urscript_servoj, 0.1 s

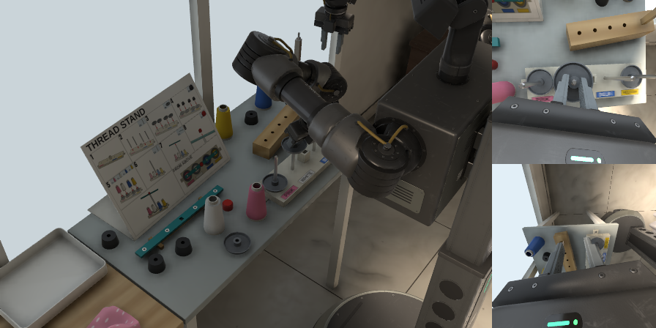R joints 119 37 -127 96 -70 21 -135, 549 -340 254, 0 0 -100, -99 -17 0, 38. L joints 102 -8 -119 117 -66 -29 18, 451 -17 133, 45 -13 -88, -27 -96 0, 20. Torso joints 733. Camera -302 1138 1309, 46 -57 -68, -78 -63 0
servoj([2.0856, 0.6519, -2.2095, 1.6789, -1.2197, 0.3650, -2.3521]) # right
rq_move(166) # right
servoj([1.7805, -0.1476, -2.0773, 2.0431, -1.1451, -0.5099, 0.3191]) # left
rq_move(208) # left
set_torso([0.733])

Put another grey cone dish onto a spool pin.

servoj([2.0883, 0.6513, -2.2091, 1.6782, -1.2219, 0.3677, -2.3527]) # right
servoj([1.7160, -0.1639, -2.1406, 1.9953, -1.1006, -0.5692, 0.2845]) # left
rq_move(221) # left
set_torso([0.731])
